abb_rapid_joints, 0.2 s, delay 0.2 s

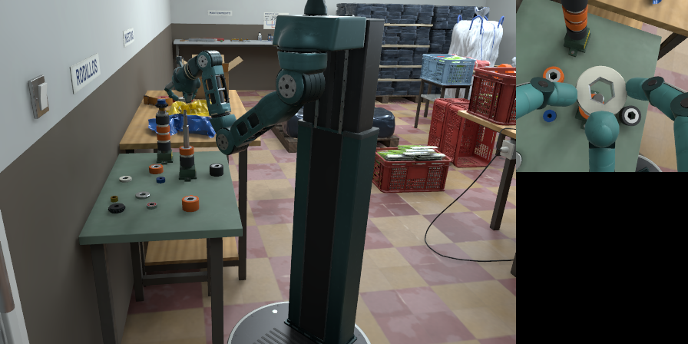R joints 91 45 118 11 -100 134, 47 -554 304, -33 -55 -77, -68 71 -21, 42, tips 0 -33 143, 29 17 155, 19 -11 99. Torso joints 566. Base. Camera 1015 725 636, -68 -64 -36, -69 73 2
MoveAbsJ [90.5,45.4,117.8,10.9,-100.4,133.7], vmax, fine, tool0;
g_MoveTo 42.2;
Set_thumb [0.0,-32.9,143.2];
Set_index [28.9,16.7,154.8];
Set_middle [19.0,-11.0,98.9];
Set_torso [565.6];
Set_base [0.0,0.0,0.0];

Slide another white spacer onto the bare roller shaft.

MoveAbsJ [90.5,46.0,117.7,10.9,-100.9,133.8], vmax, fine, tool0;
g_MoveTo 38.3;
Set_thumb [0.0,-31.2,143.4];
Set_index [25.0,14.7,153.8];
Set_middle [18.5,-10.3,99.4];
Set_torso [546.7];
